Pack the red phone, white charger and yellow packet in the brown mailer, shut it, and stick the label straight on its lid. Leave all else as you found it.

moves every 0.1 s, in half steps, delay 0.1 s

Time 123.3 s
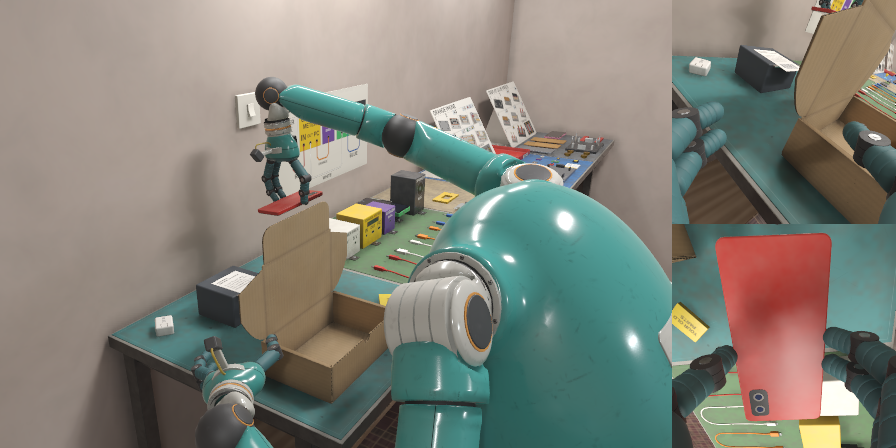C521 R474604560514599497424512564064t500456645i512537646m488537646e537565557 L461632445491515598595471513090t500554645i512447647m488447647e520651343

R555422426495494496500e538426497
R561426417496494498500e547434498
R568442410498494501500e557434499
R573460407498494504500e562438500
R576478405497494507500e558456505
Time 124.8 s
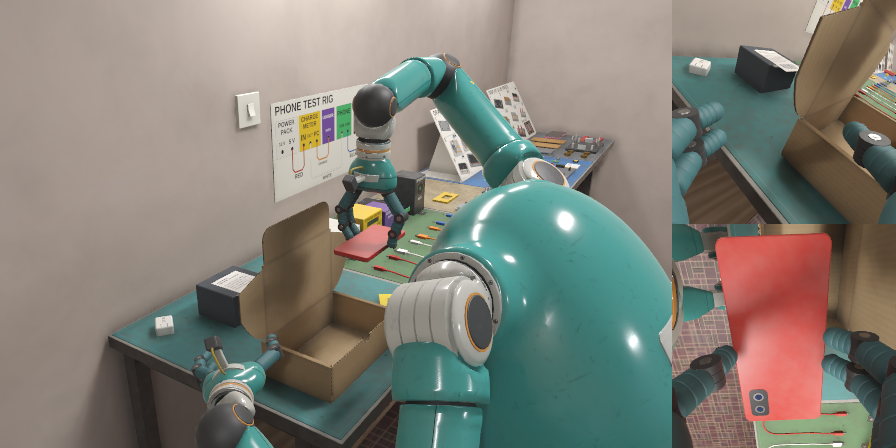C521 R515602488499600500415499552064t500456645i512537646m488537646e552536552 L461632445491515598595471513090t500554645i512447647m488447647e520651343

R434608479500504500500e425546470
R442608488
R456604495500502500500
R475594498
R490582499
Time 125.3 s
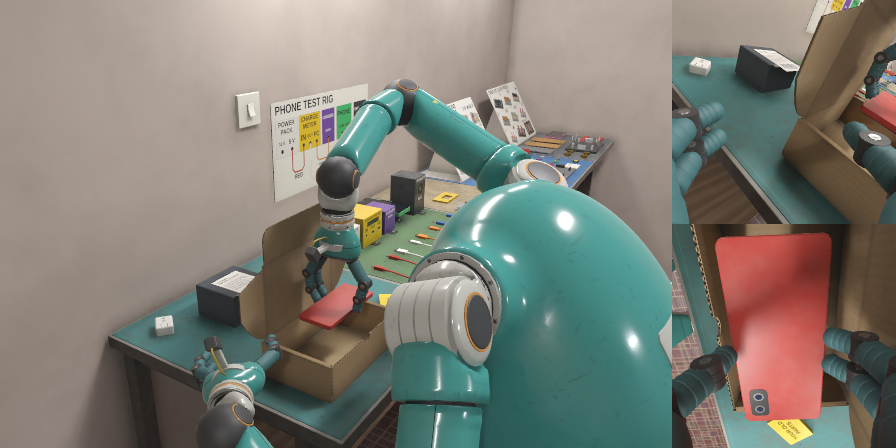C521 R500631483500600501416499555064t500456645i512537646m488537646e533549545 L461632445491515598595471513090t500554645i512447647m488447647e520651343

R497570499
R500566500e481532496 L500500500
R500558500
R499546498
R500536500
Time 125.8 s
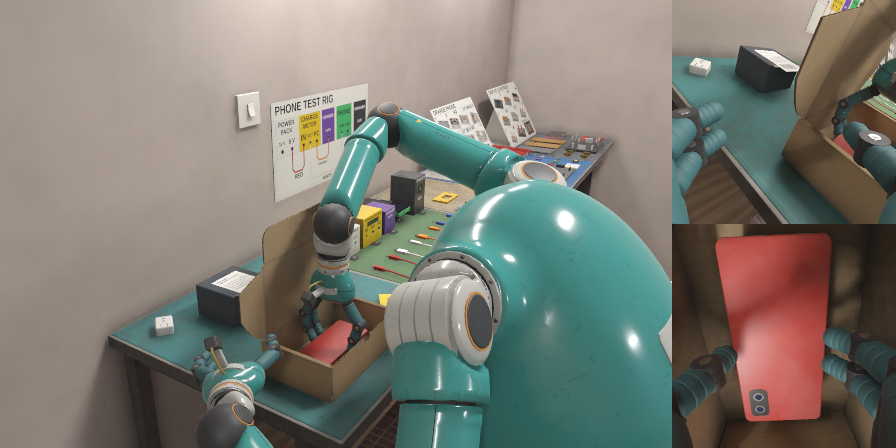C521 R499650483500600501416499555064t500456645i512537646m488537646e527560543 L461632445491515598595471513090t500554645i512447647m488447647e520651343

R500524500
R500514500
hold
hold
Rt500513499i500490499m500490499 L481506508492500503500t500495500i500503500m500503500
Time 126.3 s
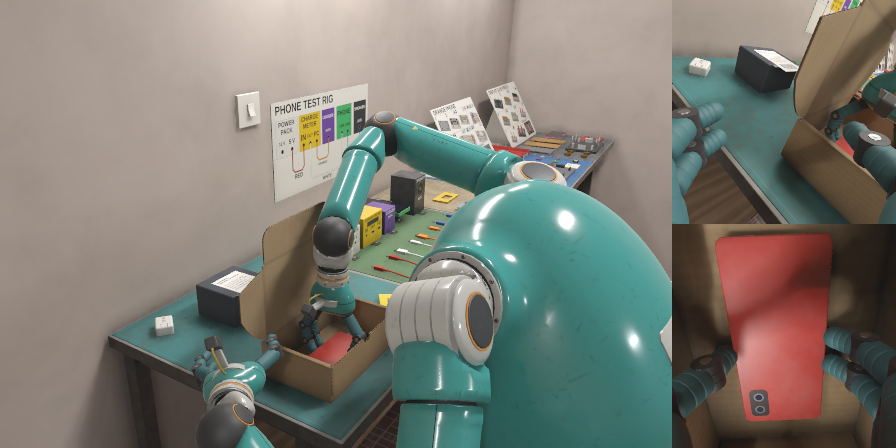C521 R499655483500600500416500555064t500456645i512537646m488537646e525564543 L461632445491515598595471513090t500554645i512447647m488447647e520651343

R500506500t500504500i500497500m500497500 L461512513482502505500t500487500i500511500m500511500
Rt500499500i500501500m500501500 L436518523468504506500
R500502500t500498500i500502500m500502500 L418524532456504510500i500511500m500511500
R500492500t500497500i500503500m500503500 L407526544450502511500t500496500i500510500m500510500
R502478499t500496500i500504500m500504500 L406524554449500509500t500497500i500505500m500505500e353436553
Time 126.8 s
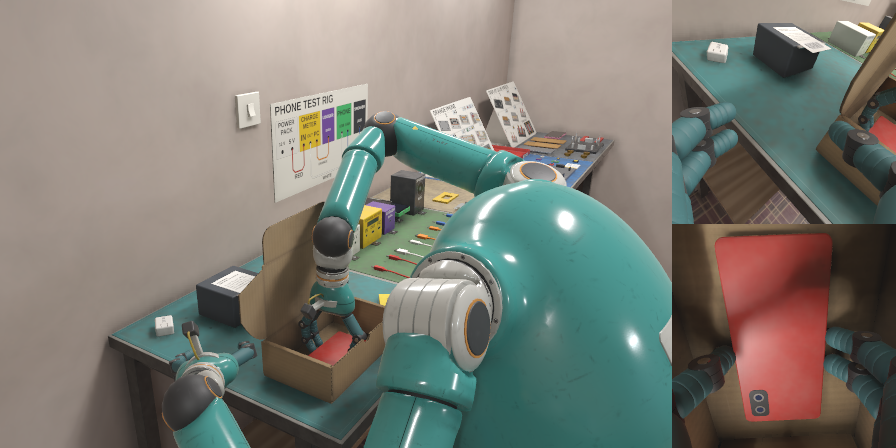C521 R499655483500600501416500555067t500454645i512539646m488539646e525564543 L449636450492536593596479516068t500542645i512457647m488457647e498644344

R500462500i500504500m500504500 L415518567451496506500t500497500i500505500m500505500e366442580
R500452500t500500501i500505500m500505500 L424512581453492504500t500496500e379446603
R502442499m500504500 L440504594459486503500t500498500e398454622
R502434499t500502500 L455498603466484499500t500493499i500506499m500506499e419464636
R504422499500504500500t500502500 L465492611472486497500t500498500i500502500m500502500
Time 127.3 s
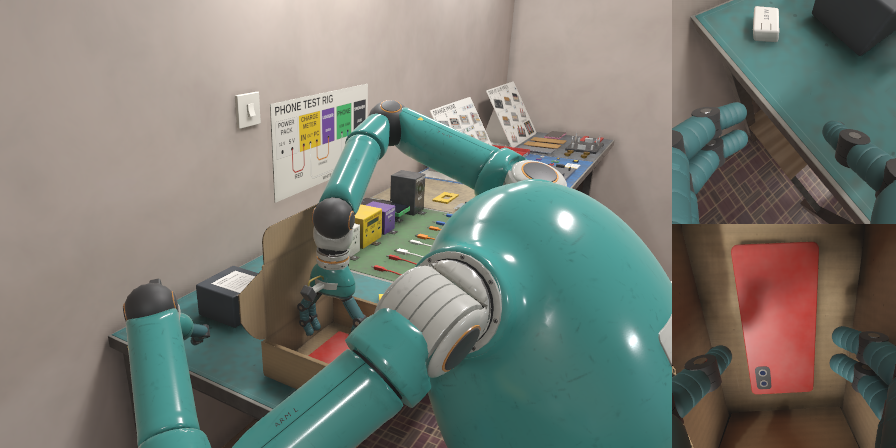C521 R499645482499600501416499555075t500452645i512544646m488544646e528557544 L426642469485572567596494527057t500538645i512464647m488464647e463629367

R514414503502508499500e531446504 L468486612475488498500i500499500m500499500
R537410509503512498500e545438511 L466482601480496499500i500498500m500498500
R561416517502518496500 L466482587487504499500
R574434537501518494500 L474486562493506500500
R577448560501512494500 L482488543496506501500
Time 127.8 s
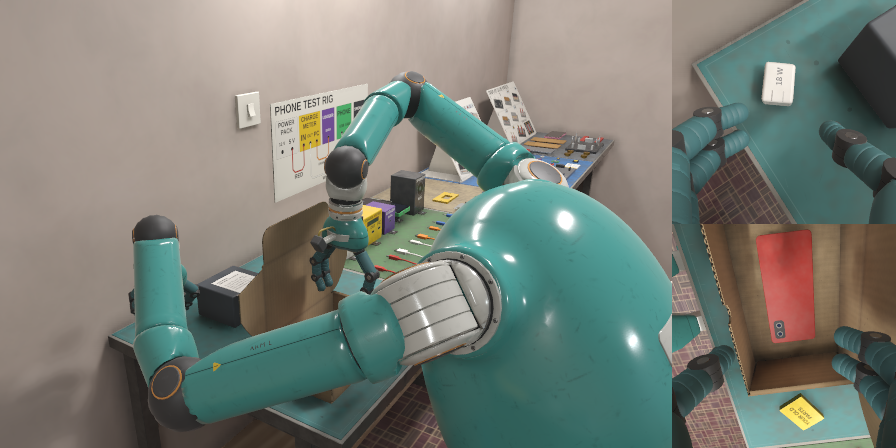C521 R507622485500600503422499562074t500453645i512545646m488545646e539543547 L415639497483586549594499535053t500536645i512465647m488465647e451617404

R568462582499506496500 L491496523
R556474597498500494500e609510568
R544482608497494492500e611522561
R534488611497490495500e610532552
R528496613498488497500e605538544
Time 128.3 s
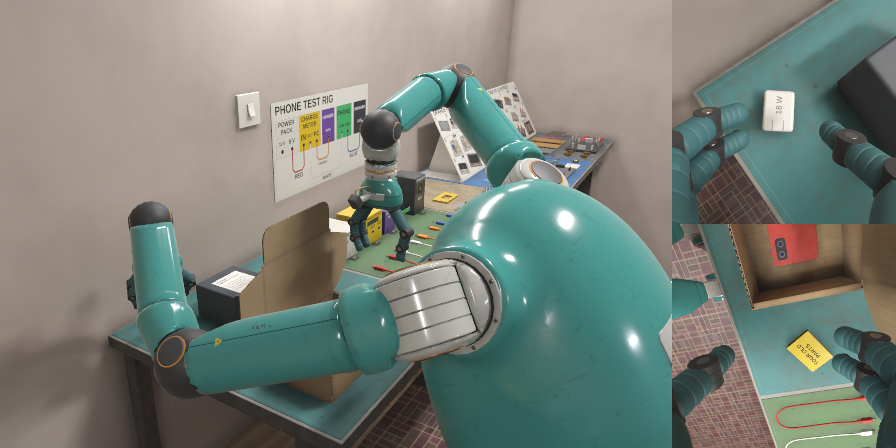C521 R524611507504600501424502565074t500453645i512545646m488545646e567543564 L413637502484586548595500532053t500536645i512465647m488465647e451614411

R524502613499486498500e599536531
R521514606499486503500
R517526589502490506500
R513530563504494507500
R507526536504496507500
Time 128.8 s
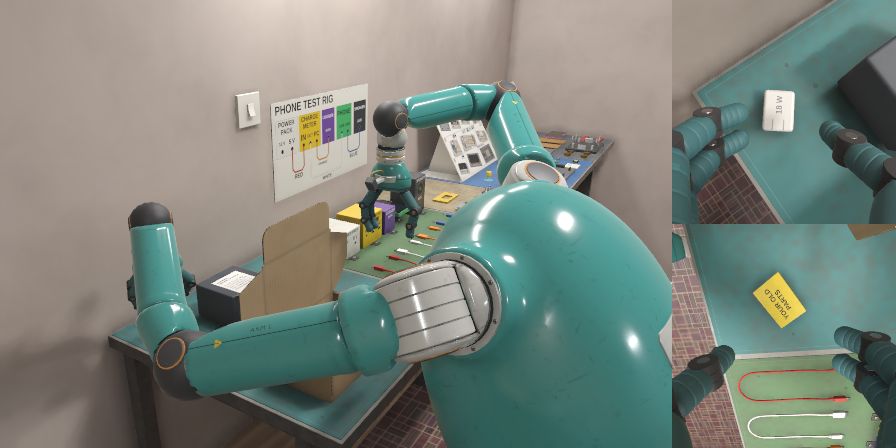C521 R530613534503600499418503557074t500453645i512545646m488545646e594553572 L413637502484586548595500532053t500536645i512465647m488465647e451614411

R503514515
R501504504501500502500
hold
hold
L496518505
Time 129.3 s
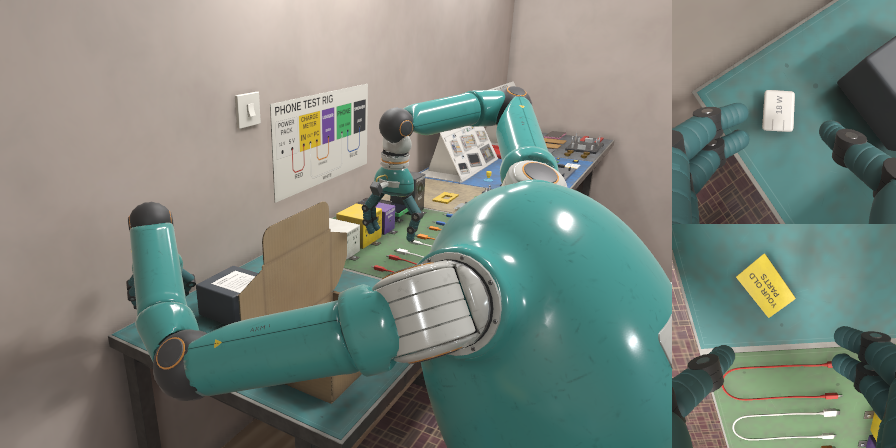C521 R531617541499600501416499555074t500453645i512545646m488545646e599555572 L413637502484586548595499532053t500536645i512465647m488465647e451614411

L491536508
L490548511
L490552514500502500500
L492552513
L493548512
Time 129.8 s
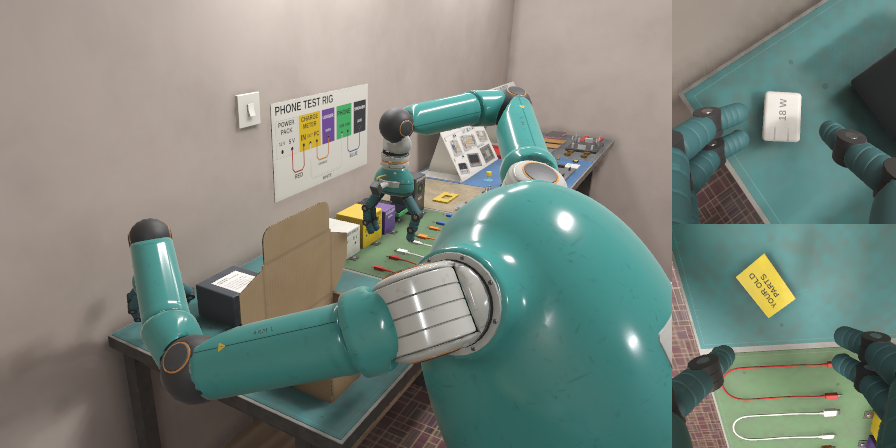C521 R531617541499600501416499555074t500453645i512545646m488545646e599555572 L411647505485587548595499532053t500536645i512465647m488465647e453618413

L497538509
L499524506
L501512502
Lm500499501
R498502501 Lm500499501
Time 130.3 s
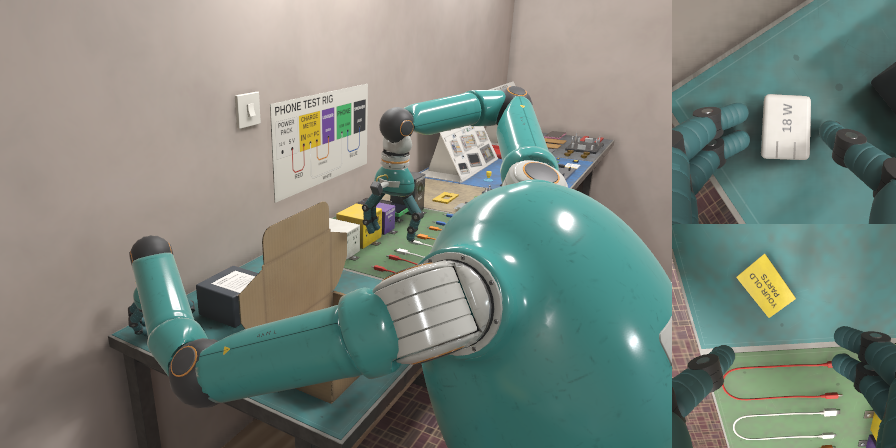C521 R532617541499600501416499555074t500453645i512545646m488545646e599555572 L410654506484586548595500531053t500536645i512465647m488466646e454620415

hold
Lt500496500i500504500m500503501
Lt500488500i500512500m500511501
L501508502t500488500i500512500
Lt500495500i500506500m500511501
L504508502t500502500i500505500m500505500
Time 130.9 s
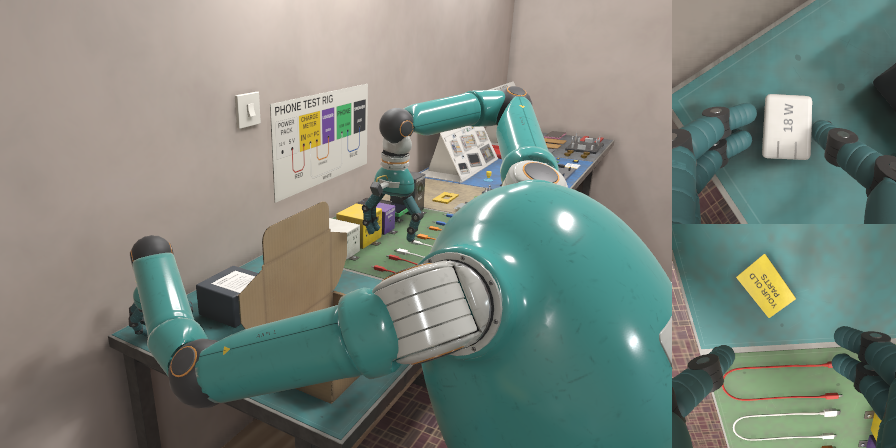C521 R532618541499600501416499555074t500453645i512545646m488545646e598555572 L409654506483586548595501532043t500529646i512471647m488467646e454620415

Lt500503500i500501500m500506500
hold
Li500499500
L506506501
Lm500506500
L503506501m500506500
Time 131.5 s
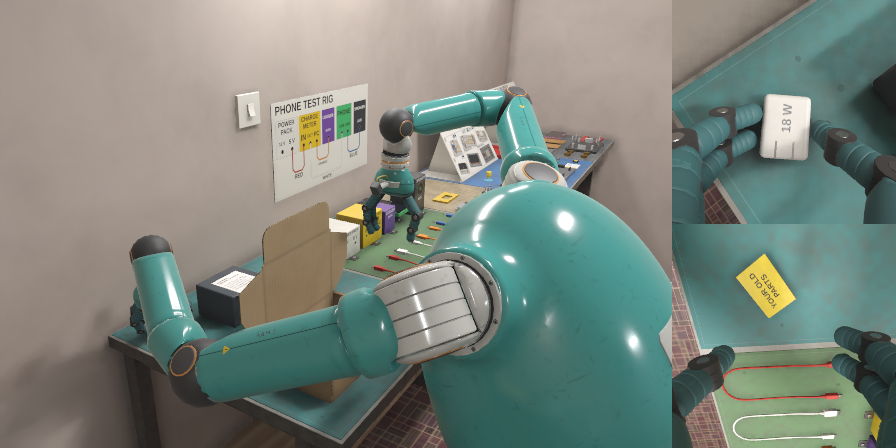C521 R531618541499600501416499555074t500453645i512545646m488545646e599555572 L409654507484586548595501531038t500529646i512475647m488472647e454620415

Lt500497499i500503499m500503499
Lt500492498i500506498m500506498
Lt500488497i500509498m500509498
Li500509498m500508498
L503506501i500510498
Lt500491497m500508498
hold
L503508501
hold
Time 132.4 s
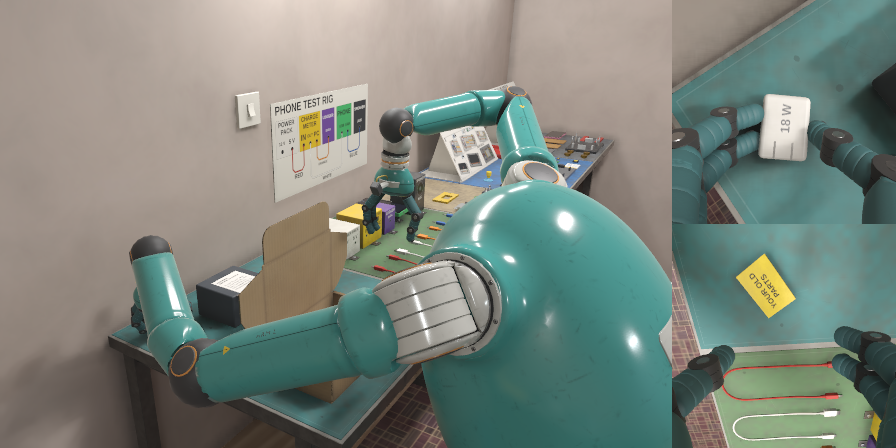C521 R531617541499600501416499555074t500453645i512545646m488545646e599555572 L409654507484586548595500531031t500525645i512477646m488476646e454620415

hold
L500492500
L503480501
L502462499t500492498i500508498m500505499
L504448495503502501500t500493499i500507498m500504500
L515424483508506505500
L529408467510510508500
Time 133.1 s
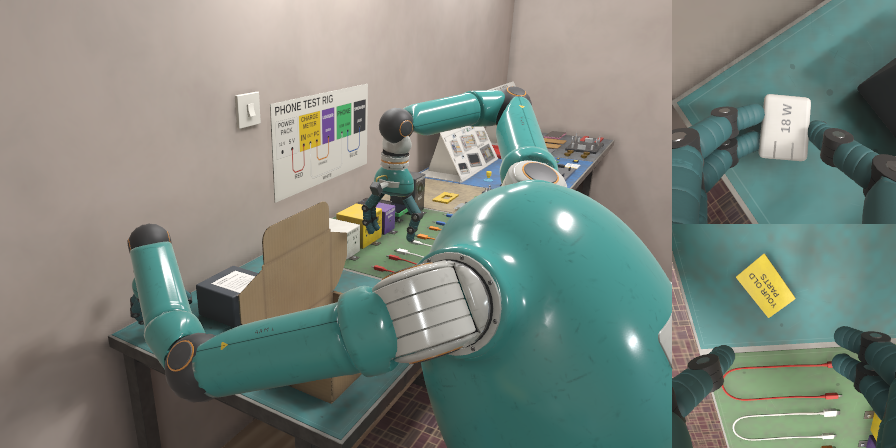C521 R531617541499600501416499555074t500453645i512545646m488545646e599555572 L410647506485586549595500531032t500526645i512477647m488476646e453617415

L544406447513512508500t500492498
L556412435513514508500t500491497i500508497m500505498
L564418430512514507500t500490497i500509497m500506498
L567424427509514503500m500507498e497488423
L571430425508516502500t500490497
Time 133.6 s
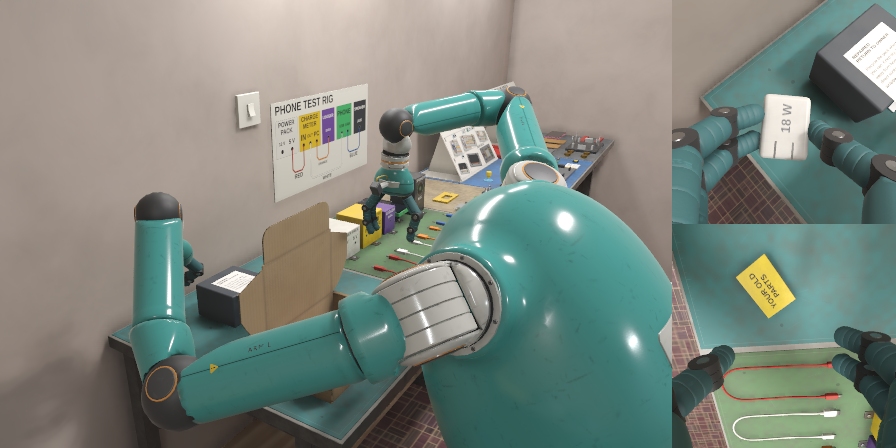C521 R531617541499600501416499555074t500453645i512545646m488545646e599555572 L421624494484579559598504522032t500525645i512477646m488476646e450616397

L574432423506516501500
L577438421501516497500
L580442422498516494500
L583448422495516492500
L587452424490516488500e499448448
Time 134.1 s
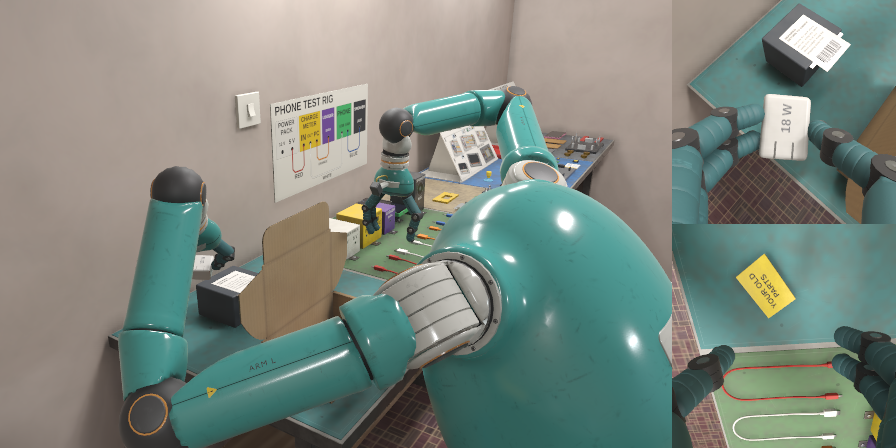C521 R531617541499600501416499555074t500453645i512545646m488545646e599555572 L441606473491576564600505508031t500525645i512477646m488476646e451611379

L592460433485516484500e498438453
L600468442481518481500e500430460
L610486467479518483500e493440490
L615506497480516484500e484464534
L604528535483514489500e476486573
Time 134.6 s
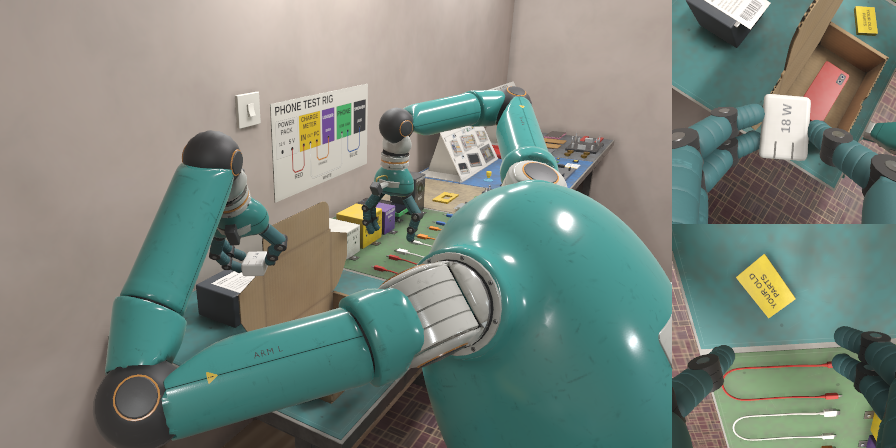C521 R531617541499600501416499555074t500453645i512545646m488545646e599555572 L471595455511584553599491492031t500525645i512477646m488476646e450595369

L590544565491512497500e475500597
L575554582497508502500e482514612
L564558592501506504500e491524618
L557564594504504507500
L548572593507502510500
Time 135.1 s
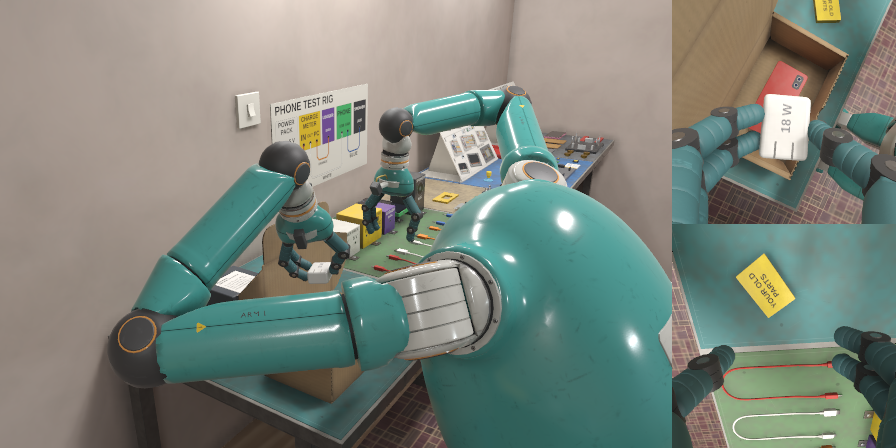C521 R531617541499600501416499555074t500453645i512545646m488545646e598555572 L494607471517588544598489484031t500525645i512477646m488476646e445596396

L540580586509502511500
L532588575509502511500
L521588546
L509584521505500504500e523570499
L502576506e521568484
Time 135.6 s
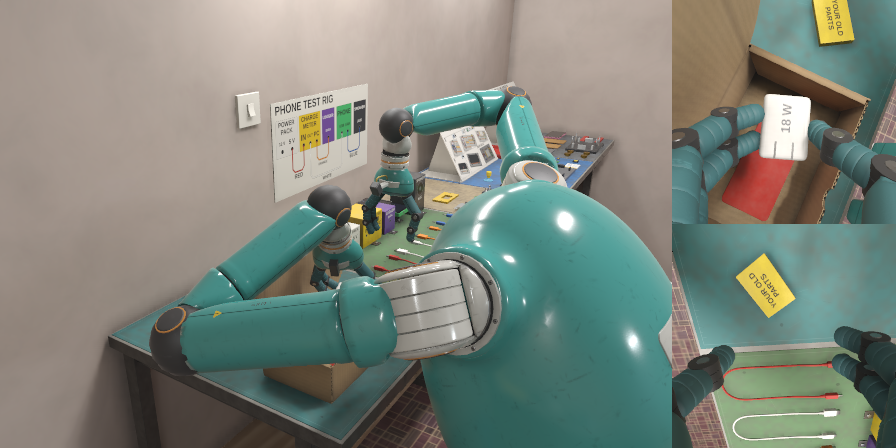C521 R531618541499600501416499555074t500453645i512545646m488545646e599555572 L504630492511587548598498482031t500525645i512477646m488476646e450609415

L501568502e516552477
L500562500t500493498i500507499m500503500
L500552500
L500540500m500504499
L500528500i500507498
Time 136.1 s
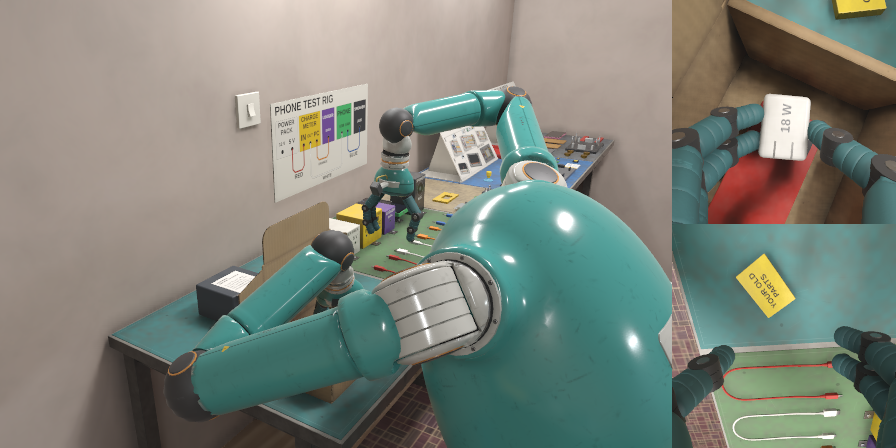C521 R531617541499600501416499555074t500453645i512545646m488545646e599555572 L505648493510586550598499481032t500525645i512477647m488476647e454623409

L500514500
hold
hold
R488514500494486502500t500503500i500498500m500498500 L500500500t500496499i500504499m500502500
R478530503488472503500t500506500i500495500m500495500 L500498500t500499500i500500501m500500501
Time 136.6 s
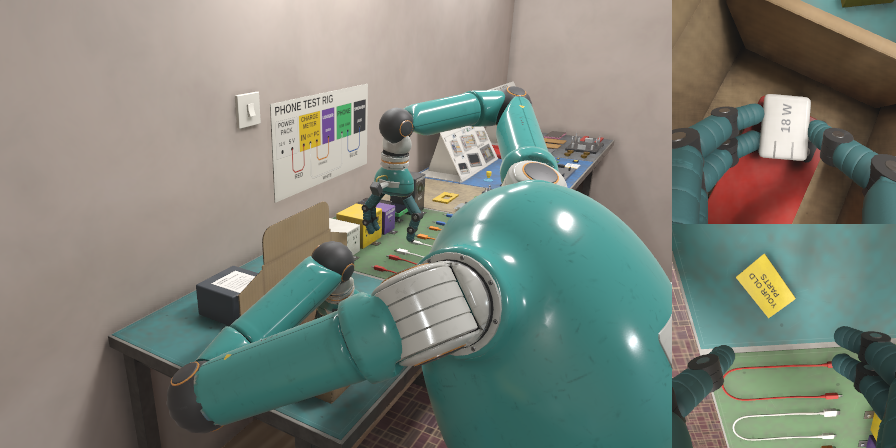C521 R531617541499600501416499555074t500453645i512545646m488545646e599555572 L505651493510586550598500481032t500526645i512477647m488476646e455625408

R477548501480456506500t500502500i500498500m500498500 Lt500502500i500498500m500498500
R482560498472446509500 L500496500t500503500i500497500m500497500
R497560495464446511500t500498500i500501500m500501500 L501484497t500504499i500496499m500496499
R511554495460450512500 L498470494t500504500i500494500m500496500
R521542496458456513500m500501500 L497456492
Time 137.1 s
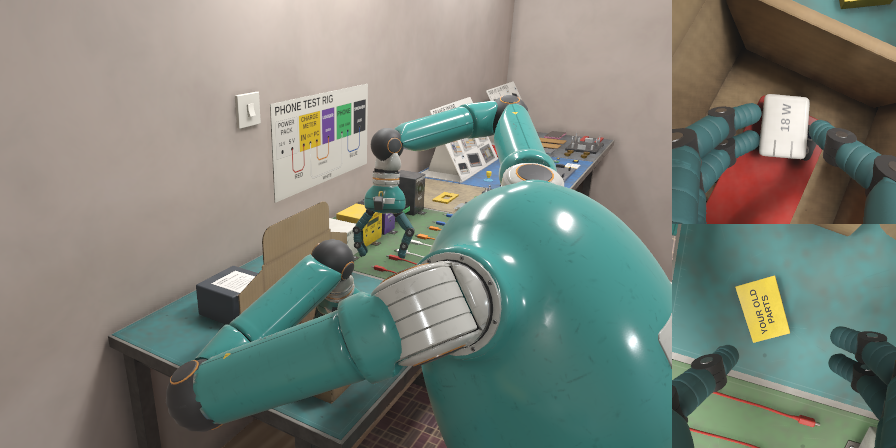C521 R527630540497597477401501517069t500456645i512543646m488543646e599561574 L505650492510586550598499481038t500529645i512474647m488473647e455624408

R524532496461464513500 L496444491i500497500
R519522497470474512500 L496428486497500499500m500499500
R514514496479484509500 L494418480495498496500
R508506497489492505500 L484410460491494489500e476434489
R503502501 L471408438485492484500
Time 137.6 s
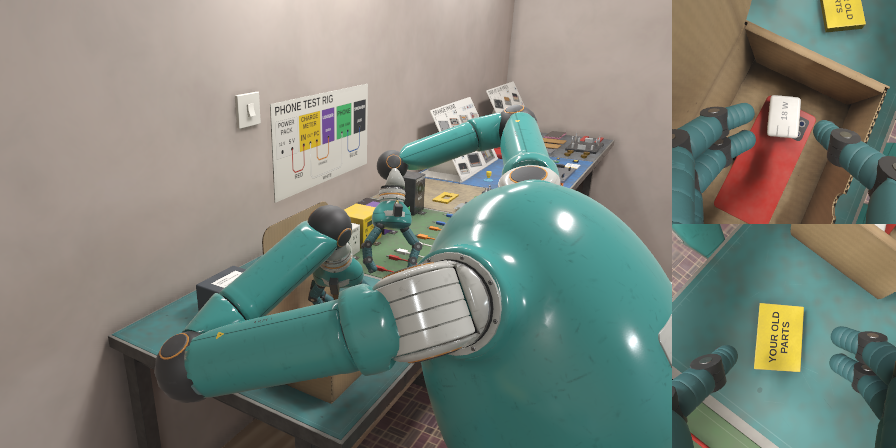C521 R532638538498585447401490489070t500456645i512543646m488543646e604566575 L504633489510587549598498482044t500531645i512470647m488470647e451614411

L463412421484492482500
L456424414484492482500
L448432410486492485500
L441438410488492489500
L432448411493492493500
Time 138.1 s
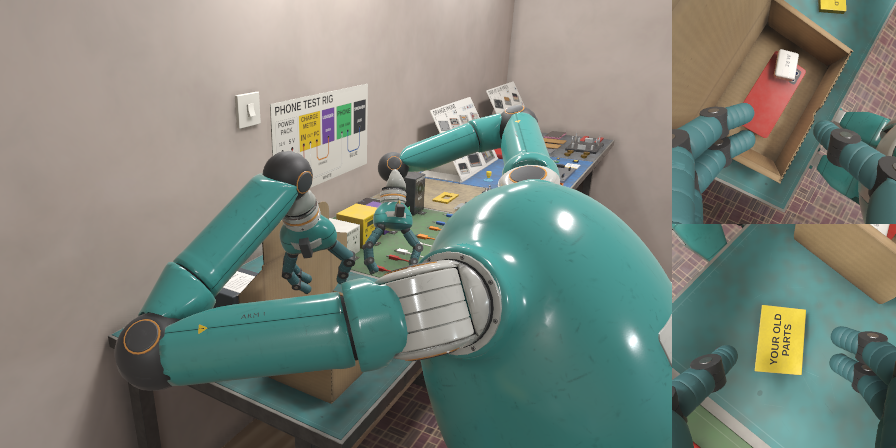C521 R532638538497584446401489488070t500456645i512543646m488543646e604566575 L493610467520590538598482492044t500531645i512470647m488470647e446598393

L421458415499494498500e527460373
L406476430508496509500e538476375
L395496445518498520500e546506391
L392520466526502529500e547542415
L393540482530506531500e544574440
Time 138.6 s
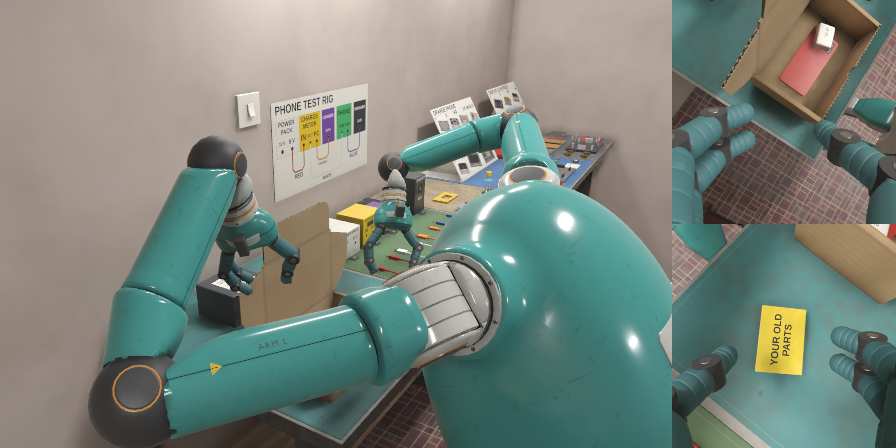C521 R532638538497584446401489488070t500456645i512543646m488543646e604567575 L470601447515589543599486496044t500531645i512470647m488470647e454592361

L399556485525508520500
L408566483520508509500
L432558484512508500500
L459542488504506495500
L480522494
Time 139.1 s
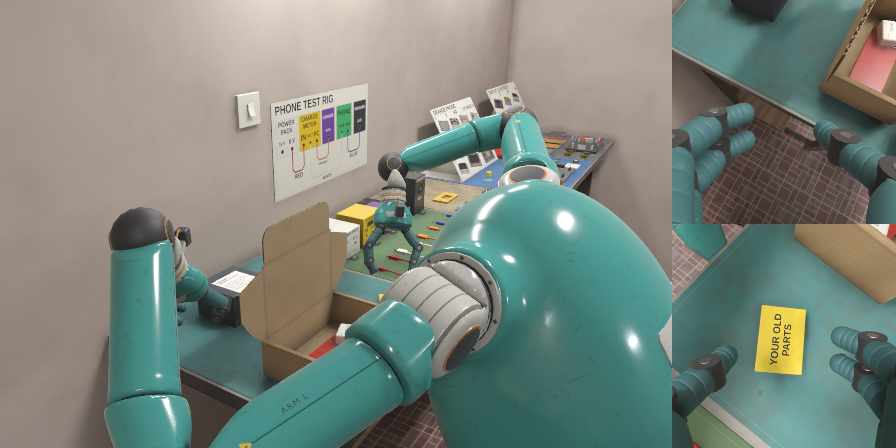C521 R532638538497584446401489488070t500456645i512543646m488543646e604566575 L445614442507579561599501487044t500531645i512470647m488470647e464612351

L494510499
L500502500500500500500
hold
R499502498
R501516494
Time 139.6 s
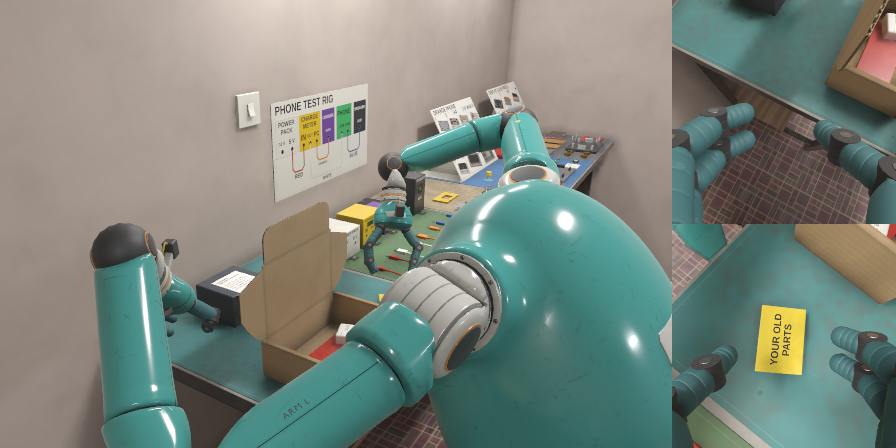C521 R532638538497584446401489488070t500456645i512543646m488543646e604566575 L442617441509579561599499486044t500531645i512470647m488470647e465614351

R502532489
R499544484
R500554481e474510505
R501554483500498500500
R499546484
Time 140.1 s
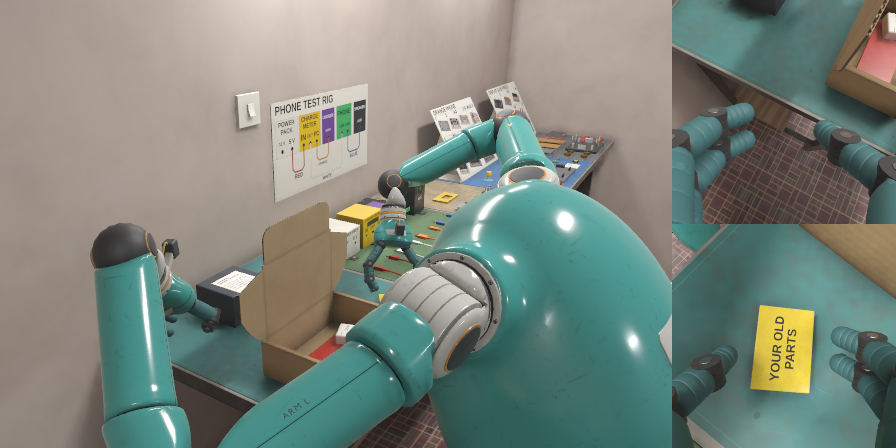C521 R532649534498584446401489488070t500456645i512543646m488543646e601569576 L442617441509579561599499486044t500531645i512470647m488470647e465614351

R501536490
R500526493
R501516497
Rt500500501
hold
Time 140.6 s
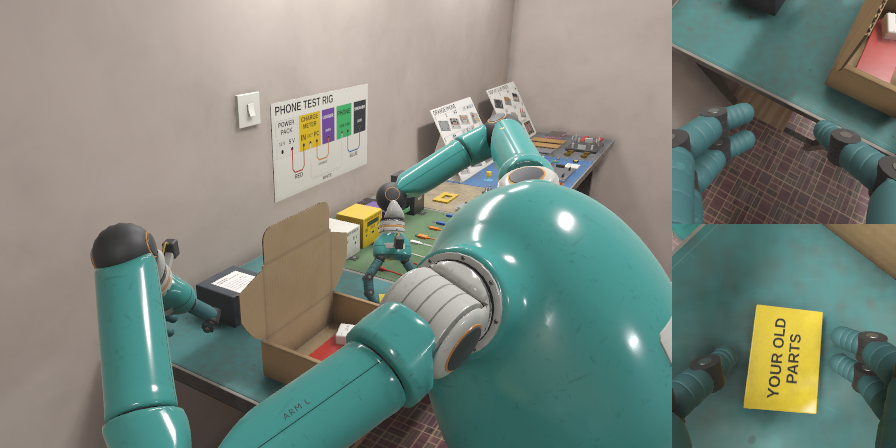C521 R532655532499584446401491487070t500456644i512543646m488543646e597571577 L442617441509579561599499486044t500531645i512470647m488470647e465614351

hold
Rt500504501i500496500m500496500
R501510497t500513501i500488500m500488500
R501506497i500488500m500488500
R499504498t500504500i500499500m500499500
Rt500508500i500497500m500497500
